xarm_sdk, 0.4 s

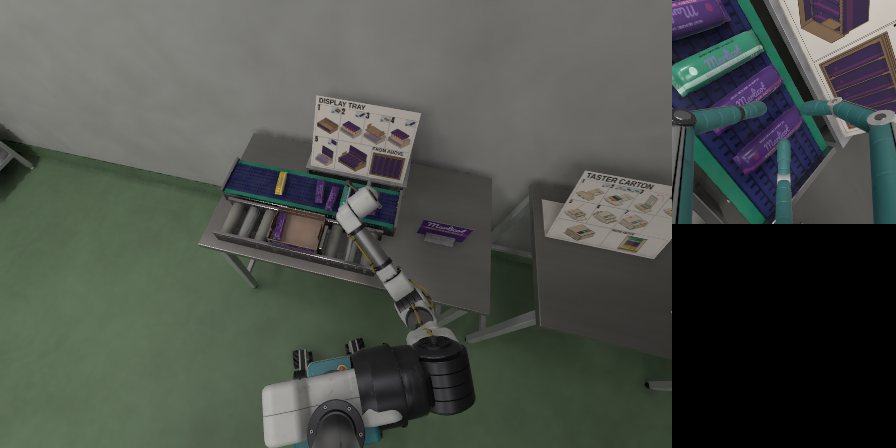R 692 -260 76, 58 -24 -77, 2 -95 31, 44, tips 0 -28 200, 24 14 199, -25 14 200. Base. Head -10 62. Camera 40 -17 1111, 46 -8 -88, -17 -99 0
arm.set_servo_cartesian([691.9, -259.6, 75.6, 157.9, -33.4, 13.9])
arm.set_gripper_position(212)
arm.move_thumb(0.0, -28.1, 199.7)
arm.move_index(24.3, 14.0, 199.1)
arm.move_middle(-24.7, 14.1, 199.6)
base.move(0.0, 0.0, 0.0)
head.move(-9.9, 62.1)

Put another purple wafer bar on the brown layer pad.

arm.set_servo_cartesian([696.4, -293.5, 59.8, 157.8, -33.4, 13.9])
arm.set_gripper_position(209)
arm.move_thumb(0.0, -27.3, 199.1)
arm.move_index(24.5, 14.0, 199.1)
arm.move_middle(-24.6, 13.9, 199.6)
base.move(0.0, -0.1, 0.0)
head.move(-9.8, 62.1)
